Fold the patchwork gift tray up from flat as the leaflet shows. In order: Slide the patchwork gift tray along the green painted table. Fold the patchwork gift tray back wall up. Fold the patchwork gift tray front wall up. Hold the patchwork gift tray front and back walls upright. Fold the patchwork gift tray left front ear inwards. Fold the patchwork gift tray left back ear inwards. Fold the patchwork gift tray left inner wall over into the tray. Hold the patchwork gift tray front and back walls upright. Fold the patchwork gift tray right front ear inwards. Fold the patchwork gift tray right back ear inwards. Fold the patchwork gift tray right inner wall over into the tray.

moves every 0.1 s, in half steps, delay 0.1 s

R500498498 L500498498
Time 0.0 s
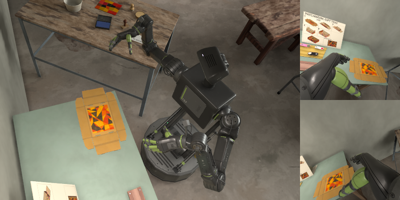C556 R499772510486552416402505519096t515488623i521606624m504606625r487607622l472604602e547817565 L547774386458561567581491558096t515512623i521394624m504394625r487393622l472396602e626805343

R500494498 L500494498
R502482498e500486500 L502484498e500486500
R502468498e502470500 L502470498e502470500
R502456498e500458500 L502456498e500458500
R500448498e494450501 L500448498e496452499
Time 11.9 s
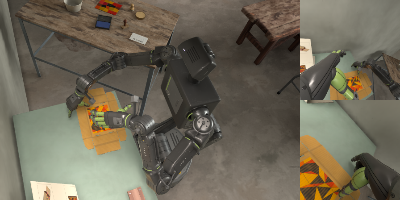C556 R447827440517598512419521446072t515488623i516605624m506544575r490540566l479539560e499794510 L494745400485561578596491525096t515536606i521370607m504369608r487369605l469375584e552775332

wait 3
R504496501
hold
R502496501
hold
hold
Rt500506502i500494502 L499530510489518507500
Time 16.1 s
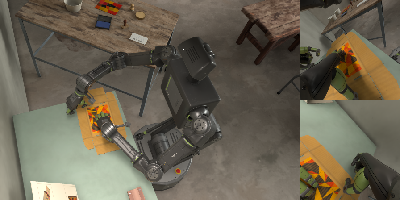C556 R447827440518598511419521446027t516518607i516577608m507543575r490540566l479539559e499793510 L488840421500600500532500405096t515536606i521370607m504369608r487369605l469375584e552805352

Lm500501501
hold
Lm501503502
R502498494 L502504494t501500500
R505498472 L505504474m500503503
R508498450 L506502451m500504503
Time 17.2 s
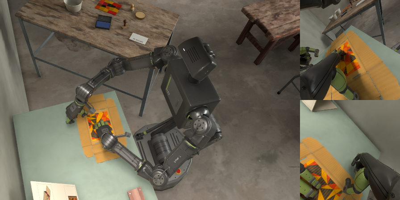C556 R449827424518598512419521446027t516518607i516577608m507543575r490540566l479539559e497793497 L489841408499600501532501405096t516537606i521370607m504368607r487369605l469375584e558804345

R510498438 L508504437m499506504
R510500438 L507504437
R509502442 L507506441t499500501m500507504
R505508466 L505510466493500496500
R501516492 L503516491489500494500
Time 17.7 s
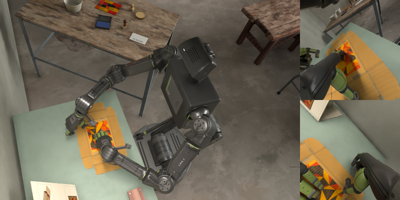C556 R452828408517598512419521446027t516518607i516577608m507543575r490540566l479539559e497792483 L490841392499600502532502405096t515536606i521370607m504368608r487369605l469375584e564802338

R499522508 L501522498487500496500m499508504
R497522508 L500530494487500494500m499508505
R498514506 Lm498509507
hold
L504528495i499501501m497511508
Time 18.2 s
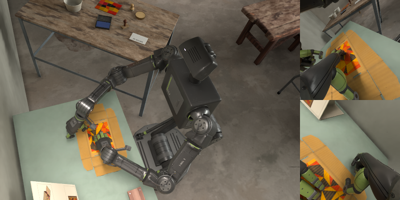C556 R452832407517598512419521446027t516518607i516577608m507543575r490540566l479539559e498793482 L490841391499600500532500405096t516537606i522369606m506367605r487369605l469375584e563801338

Lm497511509
Lt498499500i499502502m496512509
Lt497499500m496512510
R497500501 Lm496513510
R495502503 Lm495513510
Lm495514509
Lm495514509
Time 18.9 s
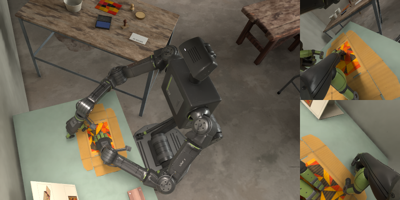C556 R452833407517598512419521446027t516518607i516577608m507543575r490540566l479539559e498793482 L490841391498600501532502405096t515536606i521370607m506367607r487369605l469375584e564802338

Lm495515510
hold
R500510500 Lm495515510
R501532498 Lt497499501m495516509
R502542501500498500500 Lm494516509
R500532500 Lm494517509
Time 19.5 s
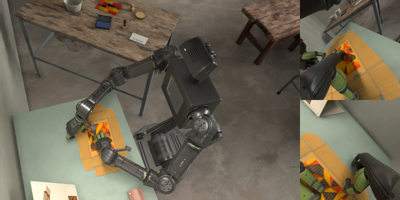C556 R452837407517598512419521446027t516518607i516577608m507543575r490540566l479539559e499795482 L490841391498600501531502405096t515537606i521370607m505368607r487369605l469375584e564802338

R497518501
R497508501
Li500501500
Lm495517509
Lm494518509
R498502499
R498506499 Li500499500
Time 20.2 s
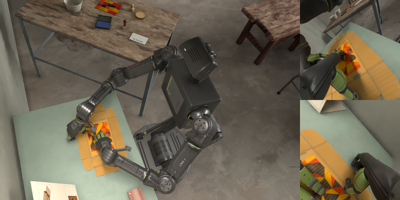C556 R452840407517598512419520445027t516518607i516577608m507543575r490540566l479539559e500797482 L490841391498600501531502405096t515537606i521371607m504368607r487369605l469375584e564802338

hold
R497504501 Lm495518510
Lt498499502m495519510
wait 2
R505502504e497500509
R513502506e497502514 Lt497499501
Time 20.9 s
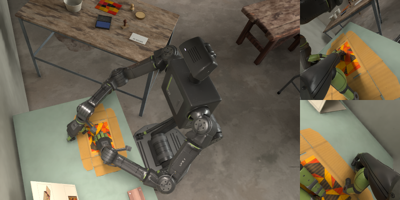C556 R452841407516598512419520445027t516518607i516576607m507543575r490540566l479539559e500797482 L490841391498600501531502405096t515536607i521370607m504368607r487369605l469375584e563802338

R516502508 Lm495520510
R517502506 Lt496499500
R511504504
Ri501496500 Lm495520510
Ri501494500 Lt497499500
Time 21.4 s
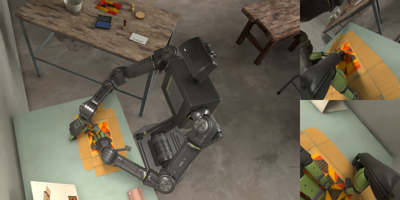C556 R455841408516598511419519445029t516518607i515581608m507543575r490540566l479539559e500798485 L490841391498600501531502405096t515536606i521370607m504369607r487369605l469375584e563802338

Ri501493499 Lm495521510
Ri501492499
R506504502 L501532492
R508502503i501491499 L499530491t498498501
R508498503i501490499 L499530491
R506492502i502488498 Lm494521510
R506488502i502487497 Lm493521510
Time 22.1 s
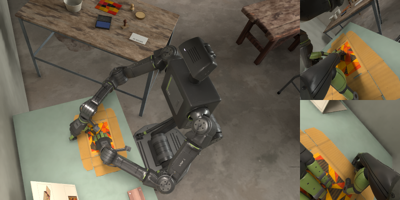C556 R455840408516598511419520445030t516518607i515582609m507543575r490540566l479539559e500798485 L490841391498600502531502405096t515537605i521370607m505369607r487369605l469375584e563802338

R508486503i502486497
R511484504i502485496 Lt498498502
R513482504i503485496
R515482505i503484495 Lm492521510
R519482506i503483495 Lt498498502
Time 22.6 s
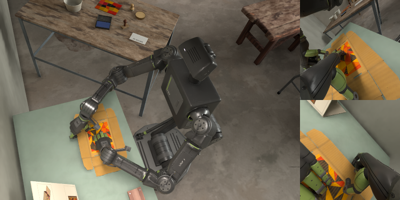C556 R456835409516598511419519445029t516518607i515581609m507543575r490540566l479539559e499797486 L490841391498600502530502405096t515537606i521370607m505369607r487369605l469375584e563802338

R523484508i503483495
R528488510 Lm492522510
R535492514
R539494515i500497502 Lt498498501m492522510
R539498515i499501503
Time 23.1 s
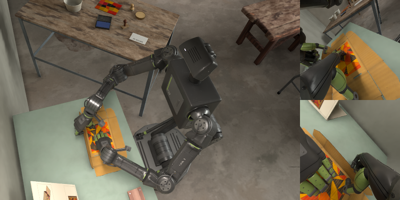C556 R463830411516598511419519445021t516518607i518565603m507543574r490540566l479539559e499797489 L490841392498600501530502405096t515537606i521370607m504369608r487369605l469375584e563802339

R535500514i498508504m500501500
R532504511i498510503
R528510510i499509502
R517508506 Lt500498502m494521511
hold
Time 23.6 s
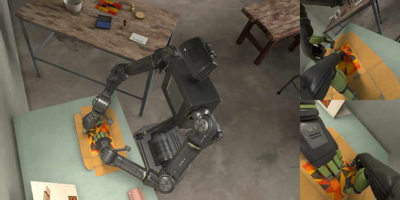C556 R472831414516598511419520445027t516518607i516575608m507544574r490540566l479539559e501800493 L490841392498600502530502405096t514537605i521370607m503370608r487369605l469375584e563802339

hold
hold
Lm495522510
hold
R496502501
hold
Lt500498501
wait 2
R466484488 Lm495521510
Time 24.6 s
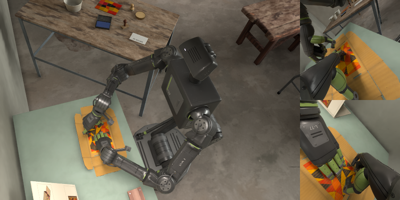C556 R472831414517598512419520445027t516518607i517576608m507544574r490540566l479539559e501801494 L490841392497600502530502405096t515536606i521370607m503370608r487369605l469375584e563802339

R432472477
R415490471
R417528472 Lt500499502
R434562478 Lt500499501m495521509
R458580486
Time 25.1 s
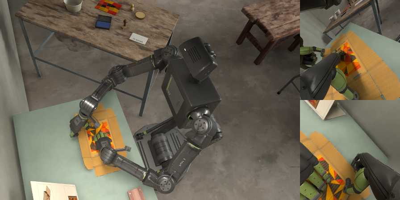C556 R455832408517598512419521445027t516518607i517576608m507544574r490540566l479539559e498795485 L490841392498600502530502405096t515537606i521370607m504370608r487369605l469375584e563802339

R484558497
R503524503e503508509 Lt499499501
R515506507m500499500
R518504508
hold
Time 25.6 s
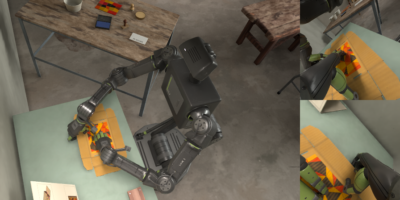C556 R453841408516598511419520445027t516518607i516576608m507544574r490540566l479539559e500797483 L489841392498600502530502405096t515537606i521370607m504370608r487369605l469375584e563802339

R504504501i499501500m499500500
hold
hold
R503504503
R507504504 Lt499499501
hold
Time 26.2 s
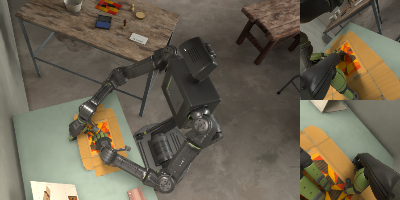C556 R455841408516598511419520445028t516518607i516577607m506544574r490540566l479539559e500798484 L489841392498600502530502405096t515537606i521370607m504370608r487369605l469375584e563802339

hold
Rm501500500 Lm495520510
hold
R502504501i500499501
R509502505
R515500507
R511496506i500499500
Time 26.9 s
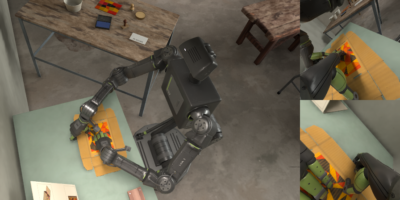C556 R456841408516598511419520445028t516518607i516577608m507544574r490540566l479539559e500798485 L489841392498600502530502405096t515537606i521370607m504369608r487369605l469375584e563802339

R506492502m500499500
R504490501i500497499
R506488502 Lm495520509
R505484504i500496498
R507482504
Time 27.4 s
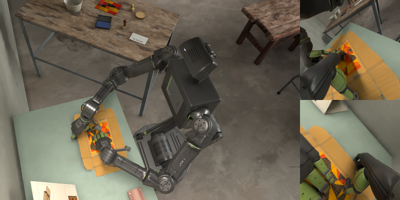C556 R458838409516598512419520445028t516518607i516579609m507543575r490540566l479539559e500798486 L489841391498600502530502405096t515537606i521370607m504369608r487369605l469375584e563802339

R507482504i501495498m499500500
R509480503i501494497
R511478504m499501500
R515476507
R524478510m500501501
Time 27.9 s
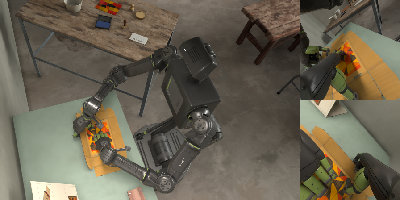C556 R460834410517598512419521445027t516518607i516576608m506543574r490540566l479539559e499797488 L489841392498600502530502405096t515537606i521370607m504370608r487369605l469375584e563802339

R534482512
R538490513m501500500
R536496512
R536506512
R532510513 Lm494520510
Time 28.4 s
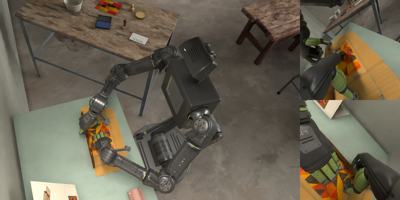C556 R469830413516598511419520445027t516518607i516575607m506543574r490540566l479539559e500799492 L489841392498600502530502405096t515537606i521370607m504370608r487369605l469375584e563802339

R518508508
Ri500499500
hold
Ri499501501
R500498500t499496503i498507506
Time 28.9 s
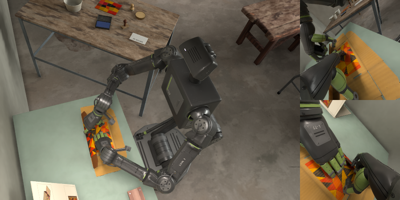C556 R473831414516598511419520445026t516518607i517573606m506543574r490540566l479539559e501801494 L490841392498600502530502405096t515537606i521370607m504369608r487369605l469375584e563802339

R508476503t499494505i498508508 L511532493
R519456506500500500500t499495504i498510508e490484505 L516532495
R538464513495500509500t500497503i499508505 L514532496t500499501
R554484516487500519500i500502501 L510532495t502499501
R561502519483502524500i500499499 Lt503499501m499520510
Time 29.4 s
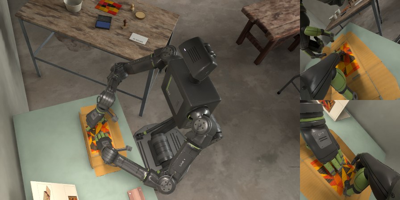C556 R478824416514599510418517445037t515512611i514584615m506543574r490540566l479539559e501800496 L491841392497600501531502405096t512536606i521370607m500369608r487369605l469375584e564802338

R561506519483502526500i501497498 Lt504499501
R559508518482500528500
R558512515483500526500 Lt505499501m500520510
R556522515484500522500 Lt505499501m501520510
R550534515487500519500e538528538 Lt506499501
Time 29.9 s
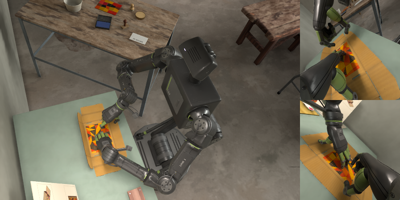C556 R493826420489599493417487445036t515512612i515582613m506543574r490540566l479539559e509809508 L491841392497600501531502405096t513536606i521370607m500369608r487369605l469375584e564802338

R537548510492498512500e533522534 Lm502520510
R521556507e527516526 Lt505499501
R508548503 Lm502520510
R499532502 Lm503520510
R490516499 Lt504499501
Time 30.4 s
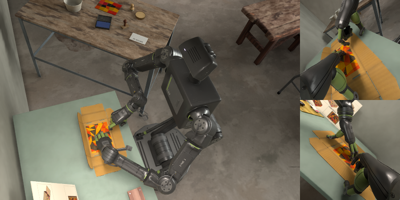C556 R502838422480597487420476445036t515512612i515582613m506543574r490540566l479539559e517815516 L490841392497600501531502405096t515537606i521370607m501369608r487369605l469375584e564802338

R485506495 Lm503520510
R479506493
R479506493t500499501 Lm504521510
R484504497
R486506497t499500501 Lt502499501
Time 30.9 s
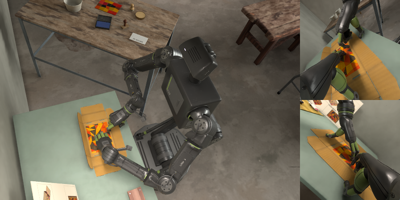C556 R499839421481597487420477445037t516511612i515582613m506543574r490540566l479539559e517814515 L490841392497600501532502405096t516537606i521370607m502369608r487369605l469375584e564802338

Lm505521510
Rt498502501
Lt501499500m505521509
R488506498t498503501 L512532496
R486506497 Lm505521509
R486500497t498504500 L513532494
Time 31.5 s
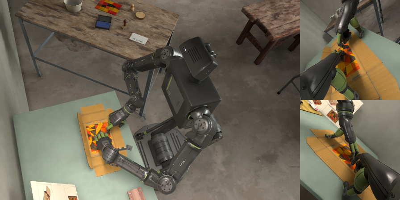C556 R499838421481597487419477445039t516509613i515582613m506543574r490540566l479539559e516814515 L491841392497600501533502406096t516537605i521370607m502370608r487369605l469375584e564802338

R488496498t497505500 L513532494m506520510
R488490498t497506499 Lt500499501
R488484498t496507498 Lt500499500m507520509
R486478497t496509498
R482476496t496509497
